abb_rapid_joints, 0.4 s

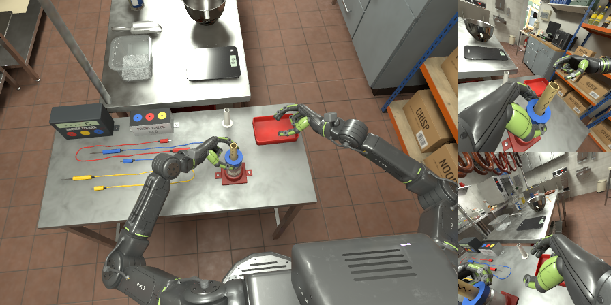R joints 53 42 -55 105 -122 41 -105, 543 -34 185, 1 83 -56, 100 -1 1, 45, tips 15 17 124, 24 77 126, 6 77 125, -10 40 66, -22 39 59. L joints 26 47 -24 107 90 -55 29, 464 129 143, -22 -78 -58, -96 26 1, 50, tips 15 -14 124, 24 -78 125, 7 -79 125, -9 -40 58, -21 -41 53. Torso joints 452. Base. Camera 66 168 995, 44 -3 -90, -10 -99 -1
T_ROB_R: MoveAbsJ [52.7,41.7,-55.0,105.4,-121.9,40.5,-104.8], vmax, fine, tool0;
T_ROB_R: g_MoveTo 45.3;
T_ROB_R: Set_thumb [15.1,16.5,124.4];
T_ROB_R: Set_index [23.6,76.7,125.8];
T_ROB_R: Set_middle [6.1,77.0,125.3];
T_ROB_R: Set_ring [-9.8,40.1,65.9];
T_ROB_R: Set_little [-21.5,39.2,59.4];
T_ROB_L: MoveAbsJ [26.1,47.1,-24.4,106.9,90.0,-55.3,28.7], vmax, fine, tool0;
T_ROB_L: g_MoveTo 49.6;
T_ROB_L: Set_thumb [15.4,-13.9,124.5];
T_ROB_L: Set_index [24.1,-78.1,125.2];
T_ROB_L: Set_middle [7.1,-79.1,125.4];
T_ROB_L: Set_ring [-9.5,-40.1,58.2];
T_ROB_L: Set_little [-21.3,-40.6,53.3];
Set_torso [452.5];
Set_base [0.0,0.0,0.0];

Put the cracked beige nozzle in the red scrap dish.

T_ROB_R: MoveAbsJ [52.8,41.6,-55.1,105.2,-121.8,40.5,-104.9], vmax, fine, tool0;
T_ROB_R: g_MoveTo 45.2;
T_ROB_R: Set_thumb [15.3,16.8,124.5];
T_ROB_R: Set_index [23.6,76.8,125.8];
T_ROB_R: Set_middle [6.0,77.2,125.4];
T_ROB_R: Set_ring [-9.8,40.5,65.9];
T_ROB_R: Set_little [-21.2,39.6,59.3];
T_ROB_L: MoveAbsJ [11.1,43.1,-18.0,128.1,40.7,-53.4,76.5], vmax, fine, tool0;
T_ROB_L: g_MoveTo 35.1;
T_ROB_L: Set_thumb [18.7,-57.0,110.3];
T_ROB_L: Set_index [21.7,-55.6,120.2];
T_ROB_L: Set_middle [6.0,-56.6,118.4];
T_ROB_L: Set_ring [-10.4,-41.8,55.9];
T_ROB_L: Set_little [-21.3,-41.6,51.3];
Set_base [-0.1,0.0,0.0];
